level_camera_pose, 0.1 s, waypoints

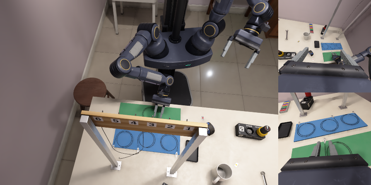R 87 1137 490, -22 60 -77, -96 0 28, 27. L 411 709 568, -43 60 -67, -90 -26 35, 110. Base. Camera 1957, -2 87 50, 100 3 0
R522784372478560423404500528027 L603677392457560433410474535110 B500500500

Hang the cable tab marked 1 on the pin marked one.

R522785372 L603677392457560432410474535110 B501500500
